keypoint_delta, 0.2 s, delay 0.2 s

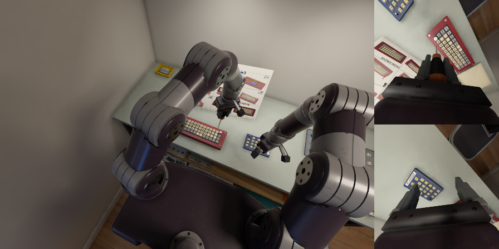R 361 777 295, -1 100 -1, -89 -1 -45, 88. L 173 690 451, -1 100 0, -97 -1 -26, 30. Base. Head 24 60. Camera 1751, 0 87 50, 100 0 0

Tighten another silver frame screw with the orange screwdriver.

R500500500 L540501481535500500469499498 B500500500
